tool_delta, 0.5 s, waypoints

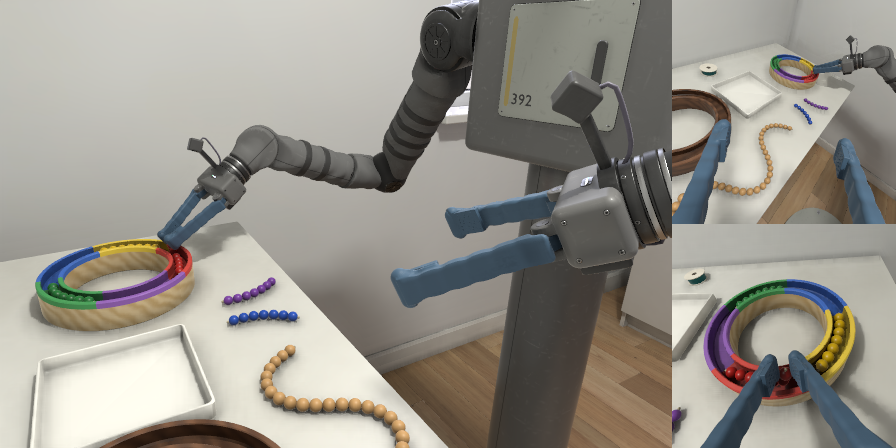R -310 350 825, -61 57 -55, -67 0 74, 13. L 95 187 409, -75 46 48, 50 -8 86, 124. Camera 1214, 0 36 93, 100 0 0

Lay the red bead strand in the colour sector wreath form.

R498501501500500500521
